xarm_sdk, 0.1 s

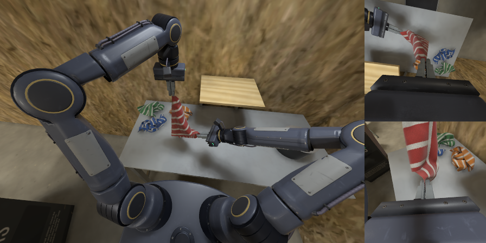R 419 -37 200, 27 76 -59, 94 -33 0, 2. L 458 114 453, 0 0 -100, -7 100 0, 2. Base. Head 8 52. Camera 48 10 790, 61 9 -79, 14 -99 0
right.set_servo_cartesian([418.5, -36.5, 200.4, -179.9, -53.7, 70.6])
right.set_gripper_position(15)
left.set_servo_cartesian([458.5, 114.3, 453.1, -180.0, 0.2, -175.9])
left.set_gripper_position(14)
base.move(0.0, 0.0, 0.0)
head.move(8.1, 52.0)

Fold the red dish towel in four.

right.set_servo_cartesian([425.6, -47.6, 214.5, -181.1, -49.7, 74.1])
right.set_gripper_position(0)
left.set_servo_cartesian([460.8, 119.4, 443.5, -179.6, 0.7, -185.9])
left.set_gripper_position(19)
base.move(0.0, -0.1, 0.0)
head.move(7.9, 51.9)
